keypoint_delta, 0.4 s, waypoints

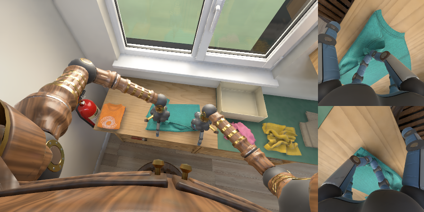R 285 1012 352, 0 100 -1, -100 0 3, 0, tips 0 -10 179, 116 0 177, 0 10 180, -116 0 176. L 6 995 408, 0 100 -1, -99 0 16, 0, tips 0 8 180, 116 0 177, 0 -11 180, -115 0 177. Base. Camera 1896, 0 88 47, 100 0 0

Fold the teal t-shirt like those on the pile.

R501490479505500493496500493t500527481i500500500m500462470r500500500 L499469468501500491501499492t500470479i500500500m500539470r500500500 B500500500
